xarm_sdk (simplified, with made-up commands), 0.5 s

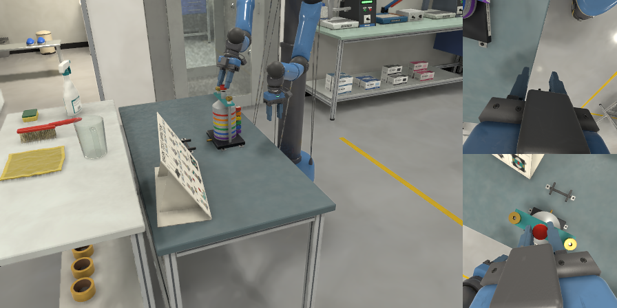R 681 134 276, 48 5 -88, 9 -100 0, 31. L 539 319 121, 0 0 -100, -91 40 1, 44. Base. Camera 1893 1248 822, -66 -58 -48, -65 76 -2
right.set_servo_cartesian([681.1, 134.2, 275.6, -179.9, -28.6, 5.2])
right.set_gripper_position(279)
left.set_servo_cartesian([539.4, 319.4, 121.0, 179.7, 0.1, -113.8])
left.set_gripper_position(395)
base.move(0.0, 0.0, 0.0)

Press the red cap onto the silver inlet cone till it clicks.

right.set_servo_cartesian([679.3, 132.2, 252.2, -179.9, -28.6, 5.2])
right.set_gripper_position(1)
left.set_servo_cartesian([539.5, 319.4, 121.1, 179.7, 0.1, -113.8])
